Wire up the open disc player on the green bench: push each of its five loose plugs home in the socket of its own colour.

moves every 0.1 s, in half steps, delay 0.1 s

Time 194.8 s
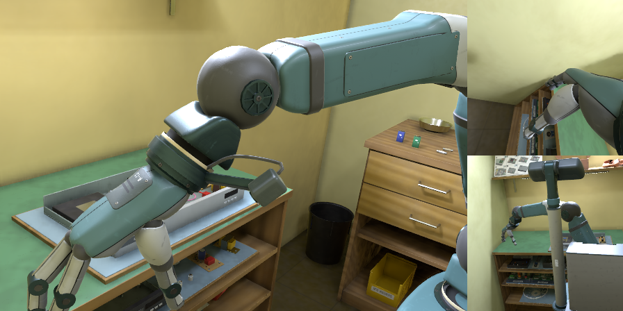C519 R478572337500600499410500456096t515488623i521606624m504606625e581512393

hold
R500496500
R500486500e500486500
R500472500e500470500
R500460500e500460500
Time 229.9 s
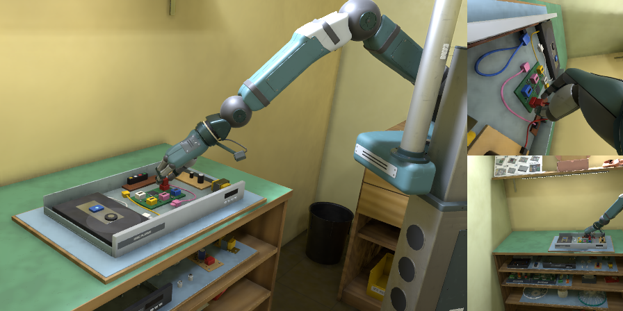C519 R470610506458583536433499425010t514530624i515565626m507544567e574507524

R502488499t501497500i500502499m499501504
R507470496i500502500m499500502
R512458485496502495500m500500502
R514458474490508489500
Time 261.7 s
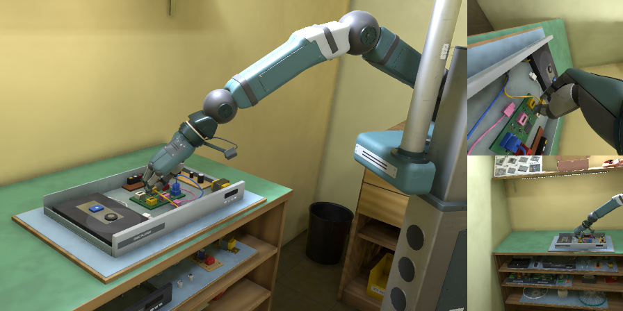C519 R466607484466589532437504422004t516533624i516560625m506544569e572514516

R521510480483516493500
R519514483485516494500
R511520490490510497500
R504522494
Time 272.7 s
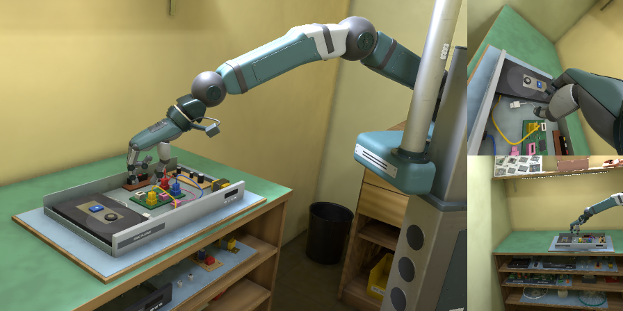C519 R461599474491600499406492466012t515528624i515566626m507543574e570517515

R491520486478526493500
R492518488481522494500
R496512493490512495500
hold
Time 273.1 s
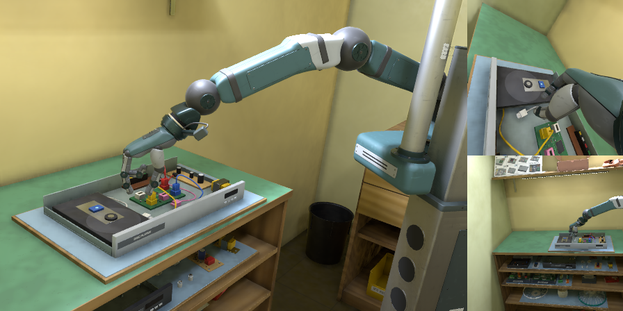C519 R459603471497599486402494483012t515528624i515566626m507543574e568523514

hold
hold
R504502499506490506500t500502500i500497499
R508506497513480514500t501507499i501492498m500500499
R511508496517476518500t500503499i500496499m499500500
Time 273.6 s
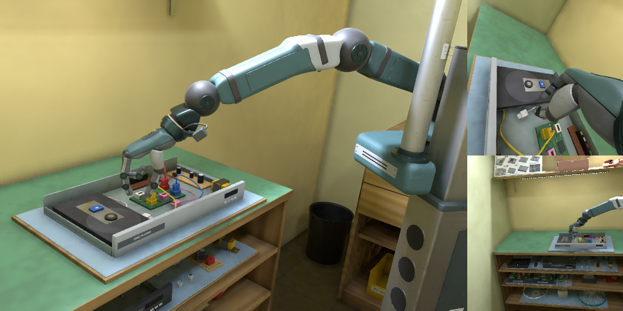C519 R460603471495599488402493481012t515528624i515566625m507543574e568523513

R511506496517476518500t500507498i501493498m500500498
R511508496518476517500t499497501i499504501m500500501
R511508496518476517500
R511508496518478517500
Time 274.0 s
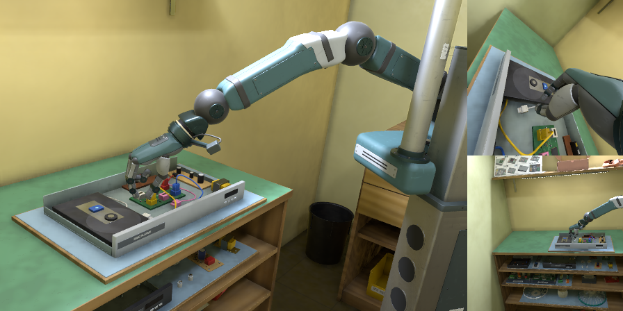C519 R461605471483599498409484462003t515533623i516559624m507543573e570519513

R511508496518478517500
R511508496518478517500
R511508496518478517500
R510508499518480517500
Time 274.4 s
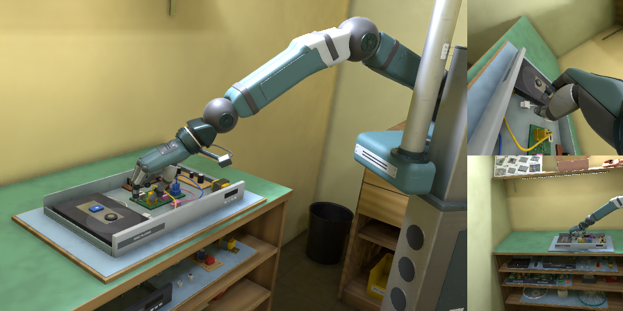C519 R463607470470595508420479444009t515529624i515564625m507543574e571517512

R510510499519480519500
R512510498521480518500
R512512498521480518500
R509516497518482517500
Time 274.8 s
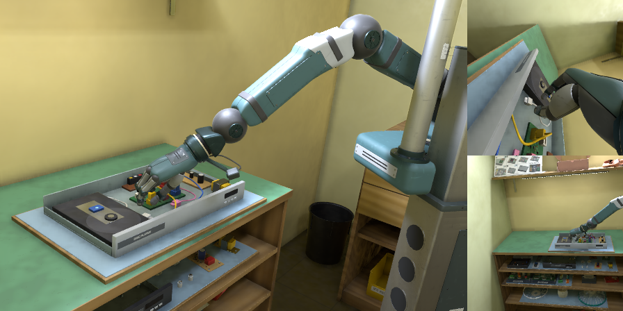C519 R465608470455588516433478429010t515529624i515564625m507543574e573515511

R509520497515486514500
R506520498510492509500
R502518499
hold
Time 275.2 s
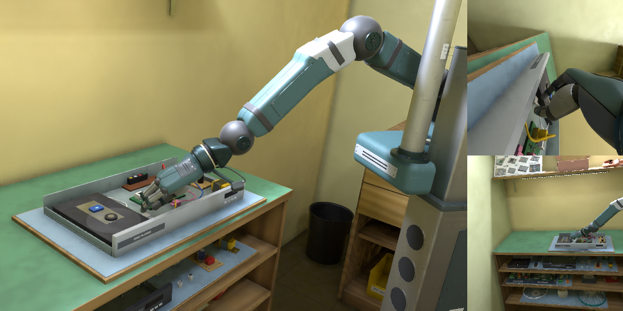C519 R466612470444581520443480420010t515529624i515564625m507543574e572517510

R499502498500500500500
hold
hold
R498500501
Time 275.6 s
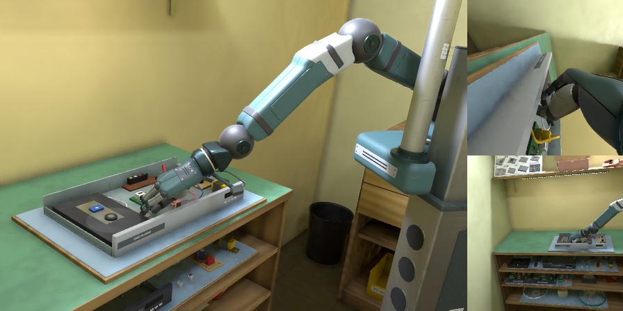C519 R466613469444580520443480420010t515529624i515564625m507543574e572518510

R498502501
R500502500501500497500
Ri500501500
R501500502501500497500
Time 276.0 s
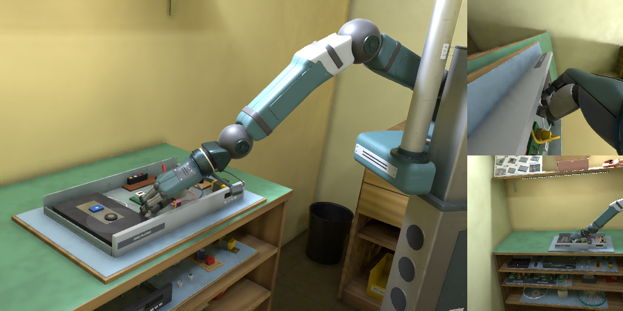C519 R466614469445581520443481420009t515529624i515564625m507543574e572518510

R501500504502500493500i500502501
R501498508504500488500
R502496512506502485500
R505496513505502484500i500499500
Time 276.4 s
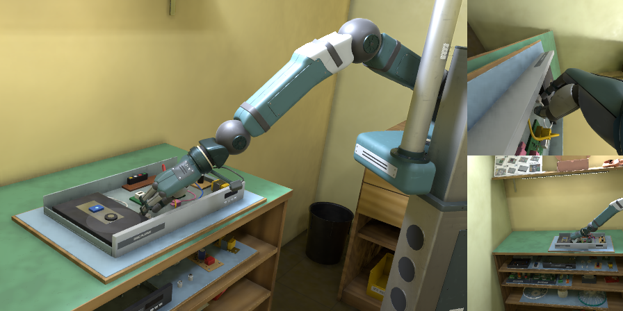C519 R466614471450583523442487420011t515529625i515566626m507543574e572518510

R505496513507502483500i500499499
R502496512507502483500
R501498510504502486500i500499499
R502498506502502493500
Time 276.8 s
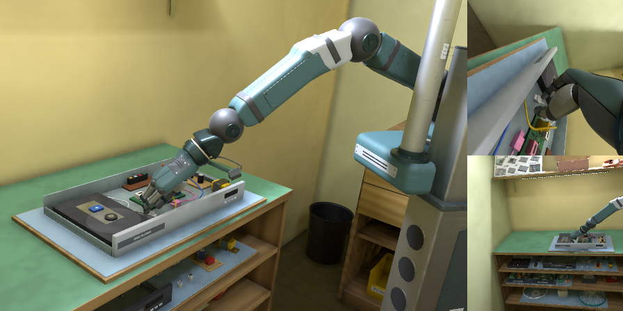C519 R467613473461588527440498420010t515529625i515565625m507543574e572517511

hold
hold
hold
R500498500503496503500t501499500i500501501
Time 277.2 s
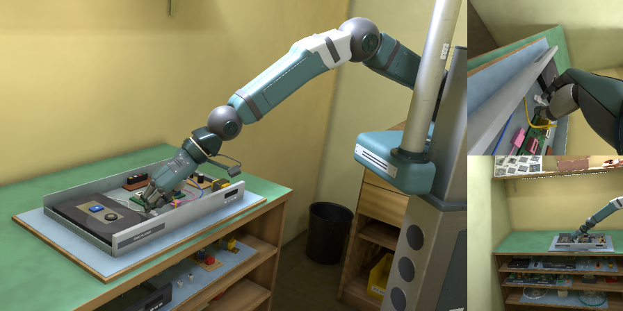C519 R468613474463589528439499421010t515529625i515565625m507543574e572517511

R499496498504492507500
R499498496505490509500t500499500
R499500496508488512500
R499502496508488512500
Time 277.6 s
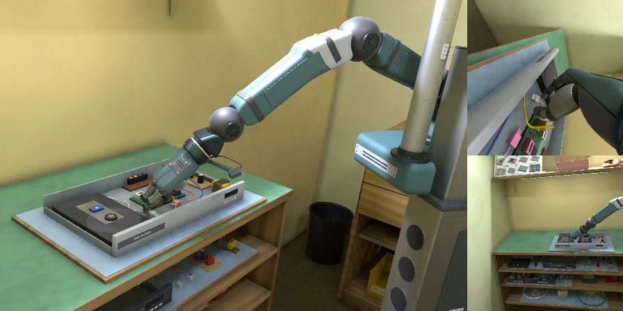C519 R467612474456585529444499417012t515528625i515566626m507543574e572517511

R499502496509488514500
R500506494511486515500
R500510494511484515500
R499512496508490512500
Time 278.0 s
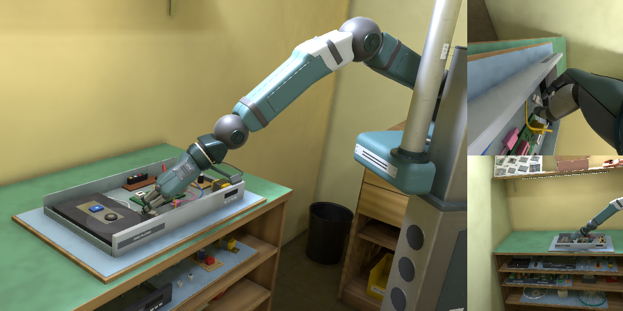C519 R466613472444578530453500412012t515528625i515566626m507543574e572517510

R499510498504496505500
R500508500503498501500
hold
hold
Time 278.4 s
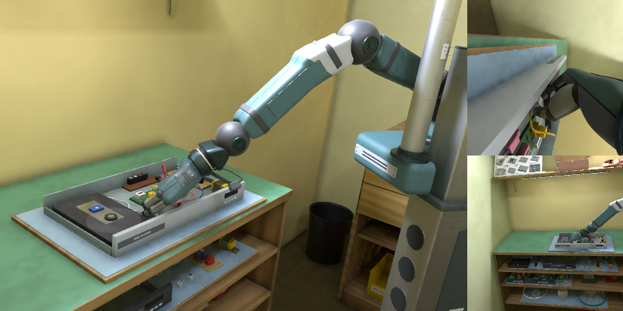C519 R466615472440574530456502410012t515528625i515566626m507543574e572519510

hold
Rt500506500i500493500
hold
Ri500493500
Rt500505500i501492500
Rt500504499i501494498
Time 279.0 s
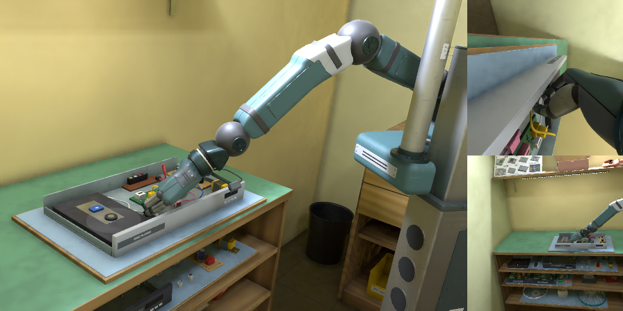C519 R466615472440574530456502410005t515532625i515561626m507543574e572519510

Rt501507498i502492497m500500497
R500494500
R501482502t501511497i501490497m500500497
R496468506496506495500t500508498i500493498m500500497
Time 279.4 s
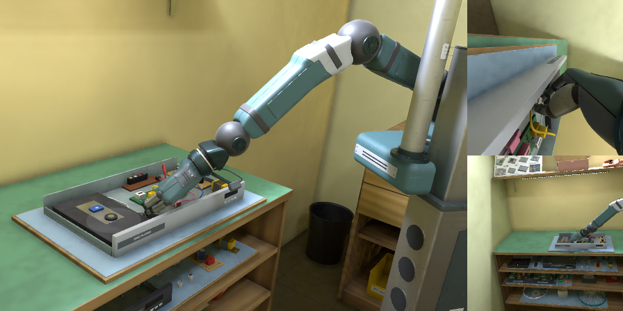C519 R466615472440574530456502410001t515534624i517557625m507543572e572518510

R486460513492512488500t500506499i500494499m500500497
R478464522489518485500i501494499m500500497
R476472529488522483500m500501498
R474482534487522481500
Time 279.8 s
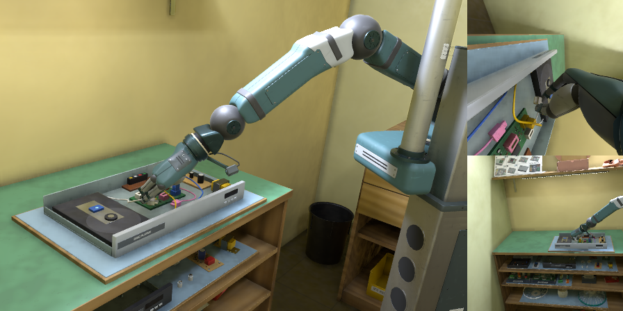C519 R464608475449580531449500414001t515534625i516556626m507543569e572516512

R471490538487524481500
R472498541488524483500
R476506546489524485500
R484512546492520488500
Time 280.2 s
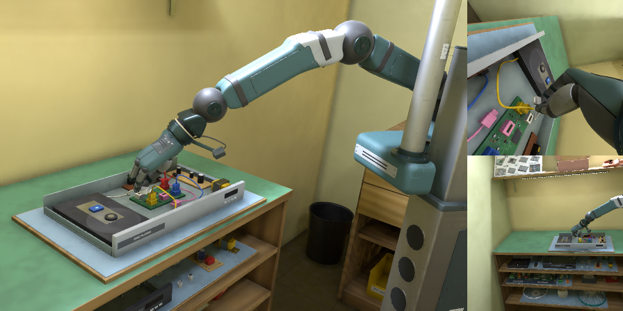C519 R458606483466589530435501424001t514535625i516556626m507544568e569520515

R493516541495516491500
R499514528496510495500
hold
hold
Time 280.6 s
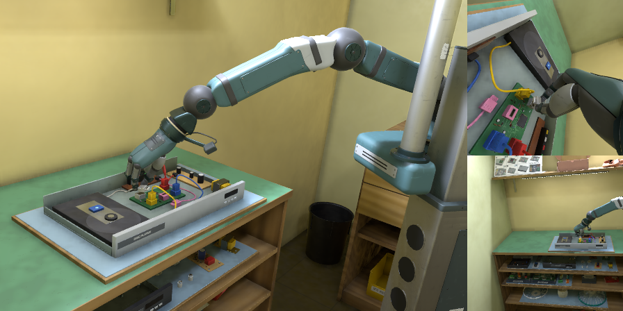C519 R456609491477593529426503433001t514535625i516556626m507544568e566524519

hold
R493496486495504498500
R488492470492510494500
R491492461487512492500
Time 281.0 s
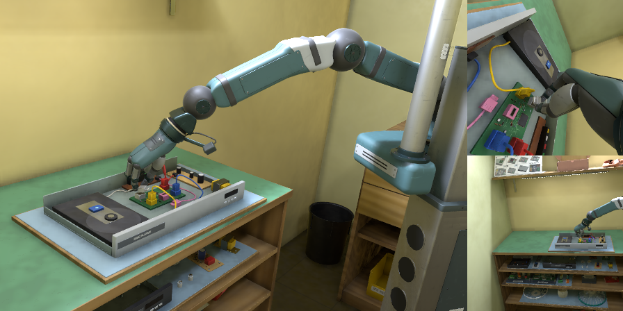C519 R456609490478593528425502434001t515535625i516556626m507544568e566525518

R502496457485516493500
R519500456481518494500
R533504459482518496500
R534510469482516498500
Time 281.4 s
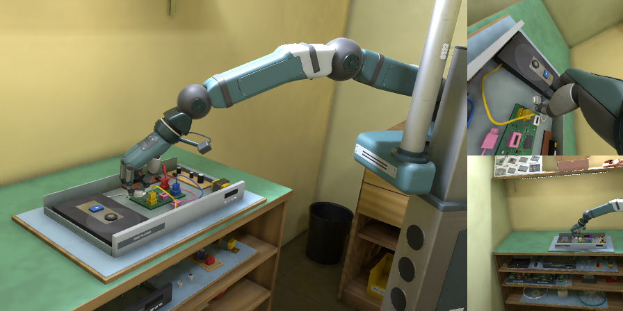C519 R457608481486597519418500443001t515535625i516556626m507544568e566529515

R526516478487512498500
R517520488491508499500
R511518494496504499500
R508518499497504499500
